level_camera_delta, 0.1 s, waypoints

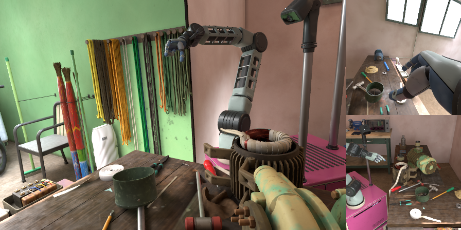R 5 -13 933, -7 73 -68, -88 -37 -30, 36, tips 13 6 106, 13 73 107, 5 37 61, -8 33 55, -18 33 49. Camera 419, -2 24 97, 100 7 0

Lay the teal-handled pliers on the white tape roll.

R486539486510482518504t500493499i500507499m500500501r500500501l500500501
